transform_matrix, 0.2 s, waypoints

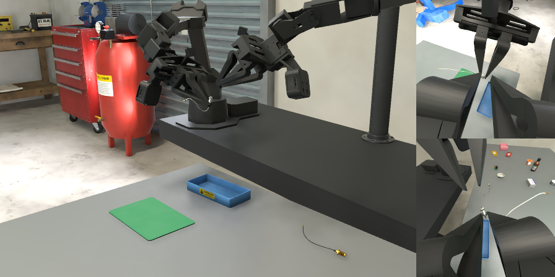R 408 48 1044, -14 80 -59, 91 34 23, 8. L 383 79 1084, 45 -65 -61, -89 -36 -28, 15. Camera 894 796 1250, -52 -80 -30, -83 56 -3
right matrix: -0.383 0.913 -0.141 0.408 0.504 0.335 0.796 0.048 0.774 0.234 -0.589 1.044; gripper: 0.008
left matrix: 0.041 -0.892 0.450 0.383 -0.673 -0.358 -0.648 0.079 0.739 -0.276 -0.615 1.084; gripper: 0.015

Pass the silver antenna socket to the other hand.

right matrix: -0.383 0.911 -0.149 0.406 0.504 0.342 0.793 0.047 0.774 0.229 -0.591 1.044; gripper: 0.000
left matrix: 0.040 -0.896 0.441 0.389 -0.669 -0.352 -0.655 0.075 0.742 -0.269 -0.613 1.074
